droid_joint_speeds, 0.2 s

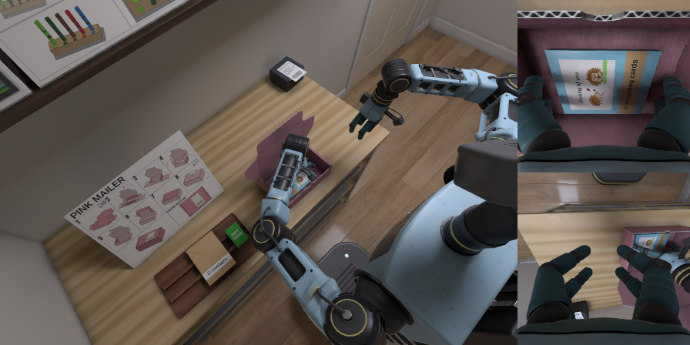R joints 43 76 -38 128 89 -91 -43, 390 -265 1001, 8 17 -98, -1 99 17, 34, tips 19 -25 130, 19 25 131, -19 26 131, -19 -25 131. L joints 60 1 -77 66 58 -88 -30, 477 -44 827, 0 0 -100, 2 100 0, 112, tips 18 83 120, 19 -84 120, -19 -84 120, -19 83 120. Torso joints 718. Base. Camera 177 306 1774, 38 -25 -89, -67 -74 -8

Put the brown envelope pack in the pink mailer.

[0.00, 0.00, 0.00, 0.00, 0.00, 0.00, 0.00, 0.69, 0.000, 0.000, 0.000, 0.000, 0.000, 0.000, 0.000, 0.000, 0.000, 0.000, 0.000, 0.000, 0.11, 0.06, 0.09, 0.20, 0.07, -0.20, 0.08, 0.00, 0.000, 0.030, -0.015, 0.000, -0.023, -0.013, 0.000, -0.020, -0.012, 0.000, 0.026, -0.013, 0.000, 0.000, 0.000, 0.00]
